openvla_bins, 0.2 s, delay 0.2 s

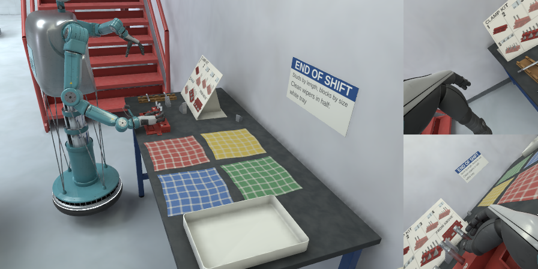R -233 -119 1765, 48 -42 77, 88 25 -41, 21, tips 15 29 124, 21 65 125, 4 65 125. L -451 -541 2141, -2 87 49, -84 25 -49, 96, tips 15 12 123, 21 -106 124, 4 -106 125. Base. Camera 834, 2 -87 -49

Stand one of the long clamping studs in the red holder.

127 116 117 123 126 128 58 128 128 128 128 128 128 128 128 128 128 128 128 128 128 128 255 128 128 128 128 128 128 128 128 128 128 128 128
